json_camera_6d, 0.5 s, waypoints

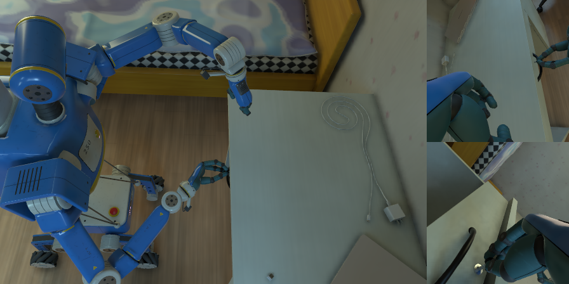R 40 108 1274, 100 -8 4, -9 -89 44, 0, tips 15 39 124, 25 50 125, 6 53 125. L 81 -131 1182, -7 17 98, -58 -81 9, 19, tips 17 -23 106, 17 -71 107, 6 -44 74. Base. Camera 1231, 6 -52 -85
{"right": {"position": [0.040, 0.108, 1.274], "rotation": [0.000, 0.441, 0.898, -0.088, -0.894, 0.439], "gripper": 0.000, "thumb": [0.015, 0.039, 0.124], "index": [0.025, 0.050, 0.125], "middle": [0.006, 0.053, 0.125]}, "left": {"position": [0.081, -0.131, 1.182], "rotation": [-0.808, 0.568, -0.155, -0.584, -0.806, 0.092], "gripper": 0.019, "thumb": [0.017, -0.023, 0.106], "index": [0.017, -0.071, 0.107], "middle": [0.006, -0.044, 0.074]}, "base": [0.000, 0.000, 0.000]}

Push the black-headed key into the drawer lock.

{"right": {"position": [0.042, 0.109, 1.274], "rotation": [-0.001, 0.441, 0.897, -0.086, -0.894, 0.439], "gripper": 0.000, "thumb": [0.020, 0.058, 0.116], "index": [0.020, 0.039, 0.120], "middle": [0.005, 0.044, 0.121]}, "left": {"position": [0.081, -0.131, 1.182], "rotation": [-0.808, 0.568, -0.155, -0.584, -0.807, 0.091], "gripper": 0.019, "thumb": [0.017, -0.023, 0.106], "index": [0.017, -0.071, 0.108], "middle": [0.006, -0.044, 0.074]}, "base": [0.000, 0.000, 0.000]}
